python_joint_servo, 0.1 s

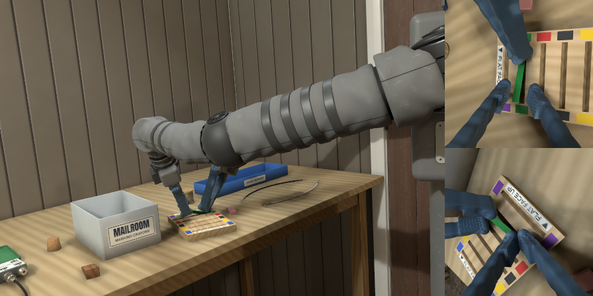R joints 72 40 -84 86 -110 60 -158, 646 -112 36, 28 48 -83, 16 -88 -45, 0. L joints 73 4 -70 44 -118 87 -135, 682 -59 52, 2 -47 -88, -59 70 -39, 24. Camera 87 908 383, 43 -89 -15, -90 -42 -9
right.servo_j([1.257, 0.691, -1.462, 1.506, -1.922, 1.042, -2.764])
right.gripper.move(0.000)
left.servo_j([1.281, 0.063, -1.216, 0.761, -2.064, 1.524, -2.357])
left.gripper.move(0.024)

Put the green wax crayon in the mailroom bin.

right.servo_j([1.253, 0.687, -1.463, 1.500, -1.923, 1.039, -2.766])
left.servo_j([1.277, 0.045, -1.216, 0.727, -2.061, 1.509, -2.370])
